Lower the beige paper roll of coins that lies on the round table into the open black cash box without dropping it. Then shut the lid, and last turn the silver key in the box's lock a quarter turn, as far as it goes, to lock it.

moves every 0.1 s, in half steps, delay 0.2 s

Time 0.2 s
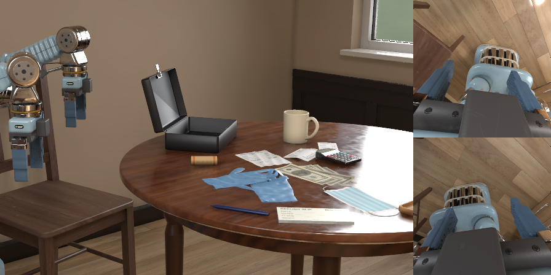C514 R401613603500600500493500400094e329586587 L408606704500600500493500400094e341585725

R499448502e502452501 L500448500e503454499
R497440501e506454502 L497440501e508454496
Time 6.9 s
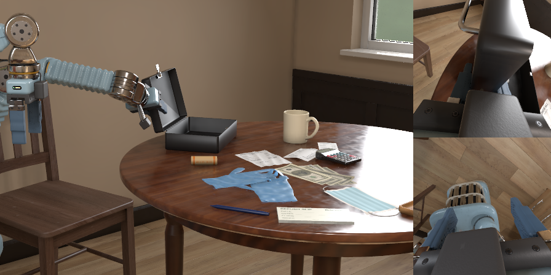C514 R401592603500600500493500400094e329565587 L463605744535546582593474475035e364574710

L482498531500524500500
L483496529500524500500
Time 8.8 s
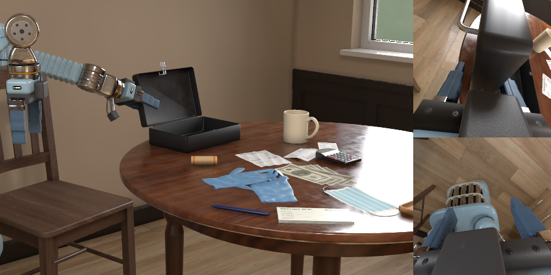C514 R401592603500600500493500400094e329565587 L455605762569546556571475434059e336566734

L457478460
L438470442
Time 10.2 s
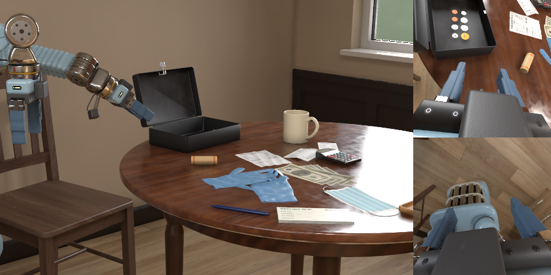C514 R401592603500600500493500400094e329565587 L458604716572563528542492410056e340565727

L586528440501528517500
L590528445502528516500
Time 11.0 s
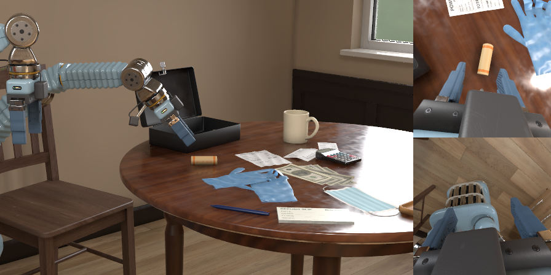C514 R401592603500600500493500400094e329565587 L490615692561579504507500400056e378585709

hold
hold
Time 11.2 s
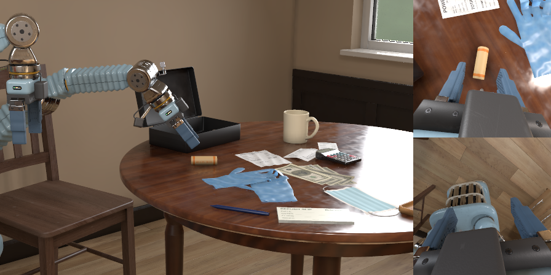C514 R401592603500600500493500400094e329565587 L492616691561579503505500400056e380587708

L513520502500502500500
L527544503
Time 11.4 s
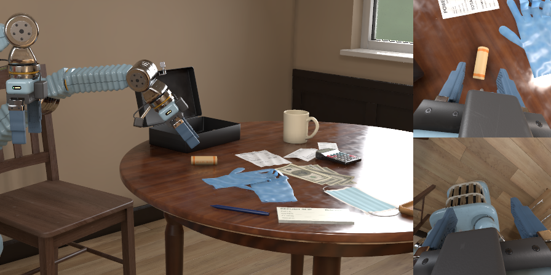C514 R401592603500600500493500400094e329565587 L492616691561579503505500400056e380587708

L532554502
L525540502
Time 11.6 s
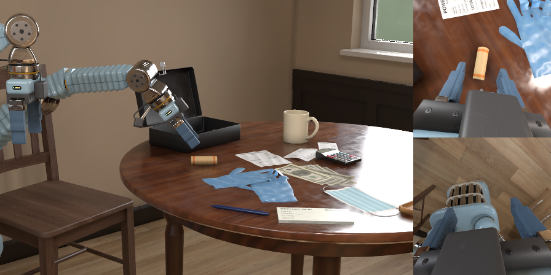C514 R401592603500600500493500400094e329565587 L493617691561579503505500400056e381588708

L518528502
L515522503
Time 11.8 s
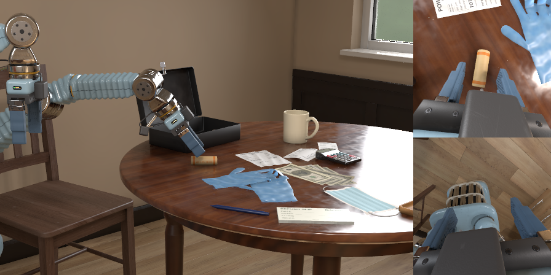C514 R401592603500600500493500400094e329565587 L496623691561579503504500400056e384591707

L507512500
hold
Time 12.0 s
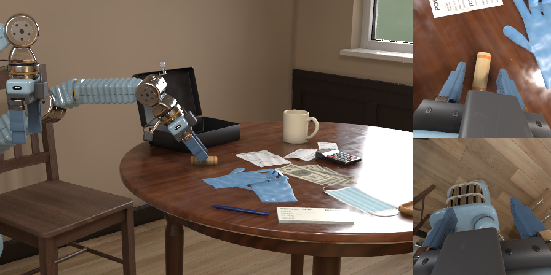C514 R401592603500600500493500400094e329565587 L498627692561579503505500400056e385594707

L497498501
L500496500501500498460
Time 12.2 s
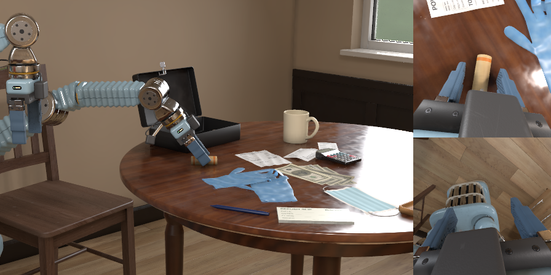C514 R401592603500600500493500400094e329565587 L500629692561579503504500400056e386595707

L500498500501500498460
L498496499498500499460
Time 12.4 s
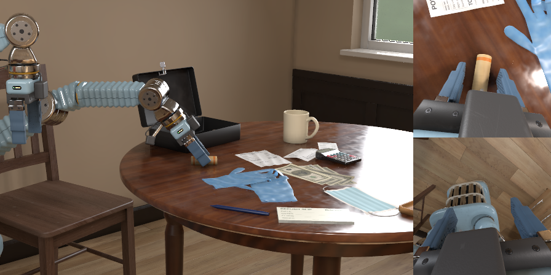C514 R401592603500600500493500400094e329565587 L500629692561579503504500400056e386595707

L497496501498500499461
hold
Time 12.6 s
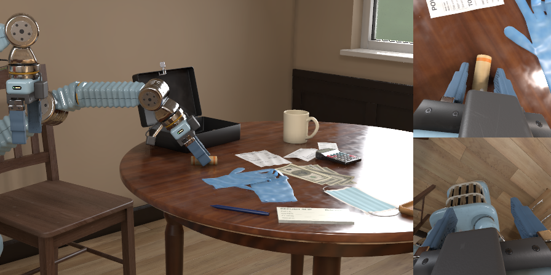C514 R401592603500600500493500400094e329565587 L500629692562579503504500400039e386595707

hold
hold
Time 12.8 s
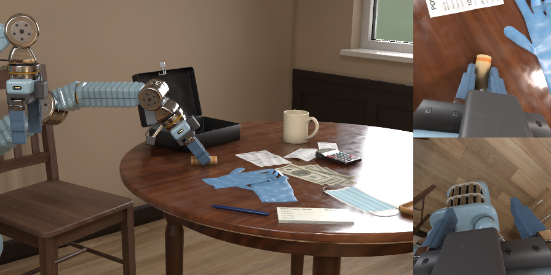C514 R401592603500600500493500400094e329565587 L500629692562579502504500400025e386595707

hold
L486474507500496500500
L476448515500492500500
L462422528500484500500
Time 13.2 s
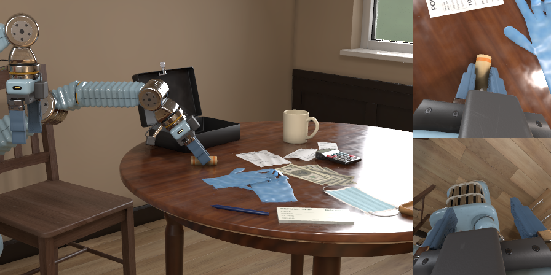C514 R401592603500600500493500400094e329565587 L500629692562579503504500400025e386595707

L456418541500478500500
L456428559500470500500
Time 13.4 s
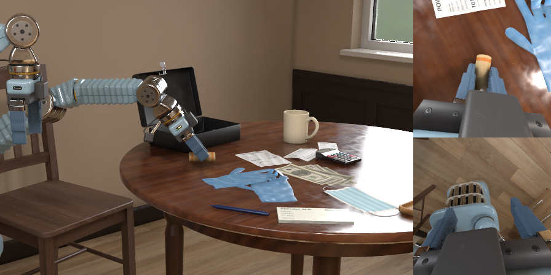C514 R401592603500600500493500400094e329565587 L498624693562579504507500400025e384592707

L460444574500466500500
L465466585502462501500
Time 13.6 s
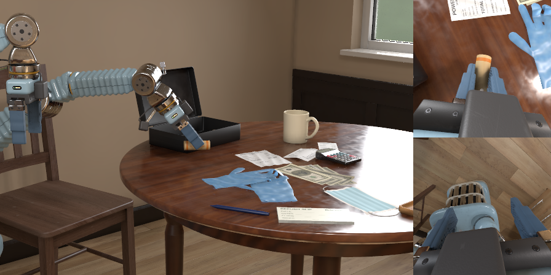C514 R401592603500600500493500400094e329565587 L494617697561579509514500401025e381589708

L470480585502462501500
L472488585500462500500
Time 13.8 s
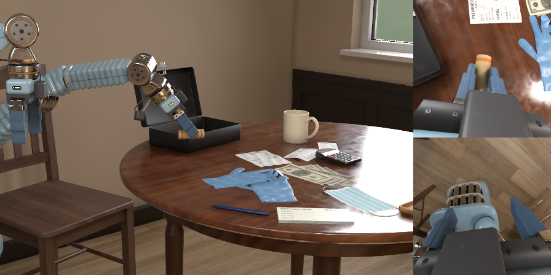C514 R401592603500600500493500400094e329565587 L490611704560579515526499403025e379586709

L473490588500462500500
L471490587500462500500
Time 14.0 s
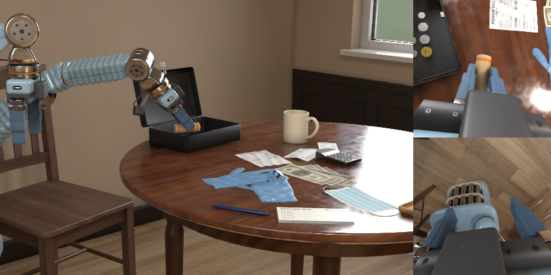C514 R401592603500600500493500400094e329565587 L487609712557579523538500408025e377584710

L471488587500462500500
L471490587502462501500
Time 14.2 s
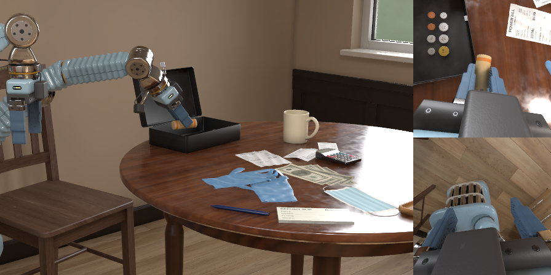C514 R401592603500600500493500400094e329565587 L484609721553579530550500413025e376584712

L471494587502462501500
L472506585500464500500
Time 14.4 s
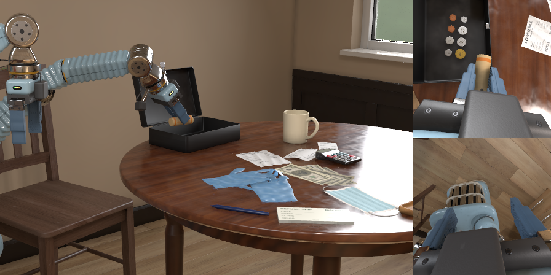C514 R401592603500600500493500400094e329565587 L482608730549579537561500421025e376583713

L472518582501466498500
L477532567500472500500
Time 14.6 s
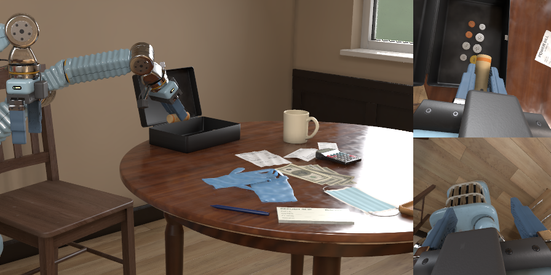C514 R401592603500600500493500400094e329565587 L479608739543579544571500430025e377585714

L484536545500482500500
L490524522500492500500
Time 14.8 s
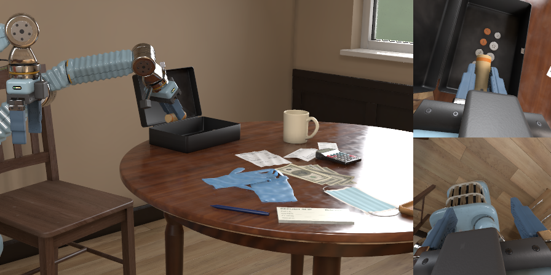C514 R401592603500600500493500400094e329565587 L476610747538579548579500439025e377585716

L494506508
hold
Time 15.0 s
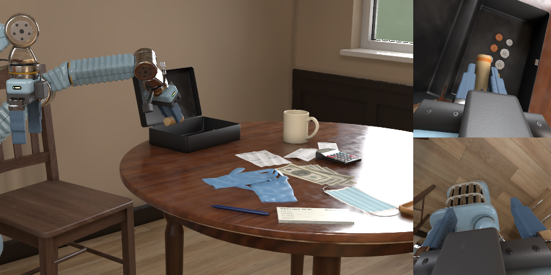C514 R401592603500600500493500400094e329565587 L475614752534579551583500445025e377585718

hold
hold
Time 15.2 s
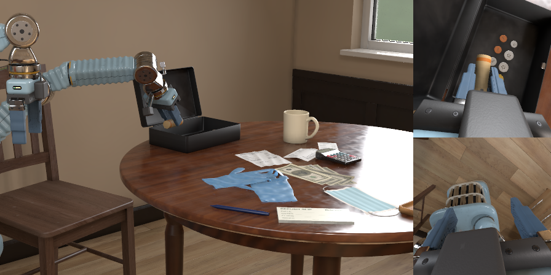C514 R401592603500600500493500400094e329565587 L474615753533579551584500445025e376584718

L498520499
L497542501501498498500
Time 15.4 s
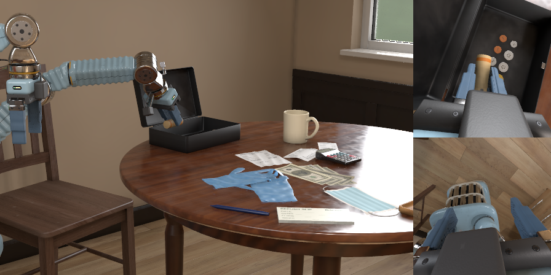C514 R401592603500600500493500400094e329565587 L475615753533579551584500445025e376584718

L499550502
L497540501
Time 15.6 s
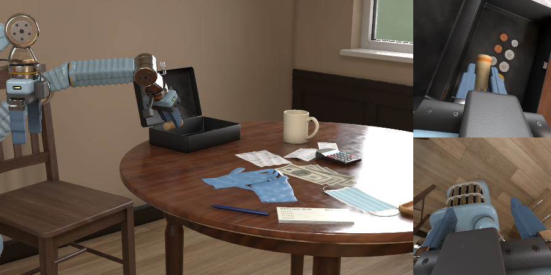C514 R401592603500600500493500400094e329565587 L475618753533579551584500445025e376584718

L498530499
L497520498
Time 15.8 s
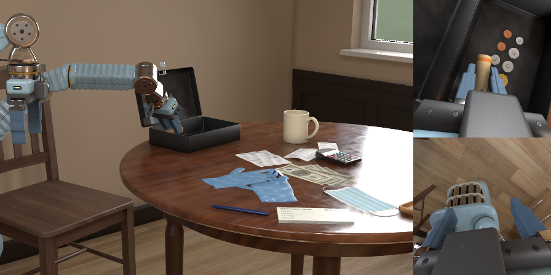C514 R401592603500600500493500400094e329565587 L475623754533579552584500446025e375583718

L498508499
hold
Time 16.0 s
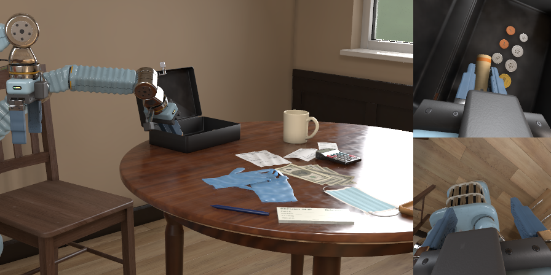C514 R401592603500600500493500400094e329565587 L475627754533579552584500446025e375583718

hold
hold
